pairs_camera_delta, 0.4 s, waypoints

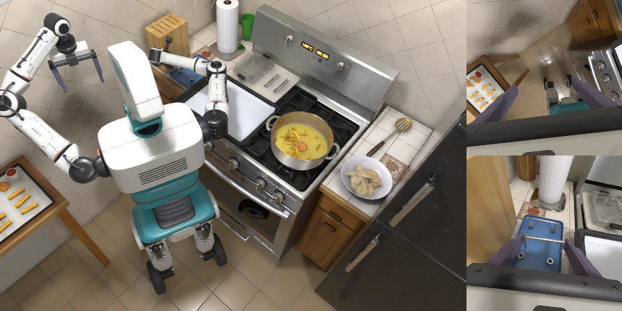R -233 -482 1804, 45 -13 88, 79 51 -33, 95. L -579 -279 1350, -2 57 82, 90 -34 26, 128. Base. Camera 2227, 2 -57 -82

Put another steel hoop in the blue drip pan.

R: position x=-20 y=+17 z=+25 rotation rx=+0.6 ry=+1.8 rz=+3.0 grip=-10 | L: position x=+0 y=+0 z=+0 rotation rx=+0.0 ry=+0.1 rz=-0.1 | base forward=+0 left=+0 turn_left=+0.0
